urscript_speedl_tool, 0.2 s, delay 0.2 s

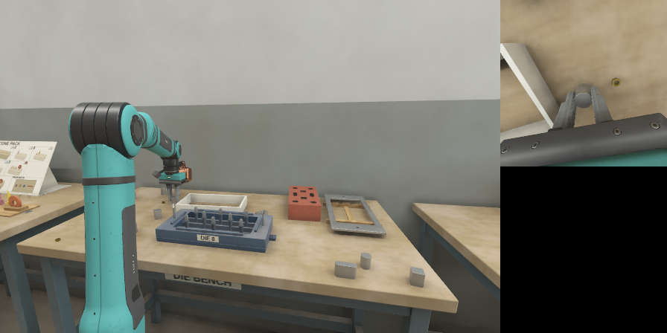R -354 381 1069, 0 100 0, -96 0 28, 25. Camera 408, 0 21 98, 100 1 0

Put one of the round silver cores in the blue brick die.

speedl(in_tool([0.002, -0.003, -0.096, 0.00, 0.00, 0.00]), a=5)
rq_move(255)
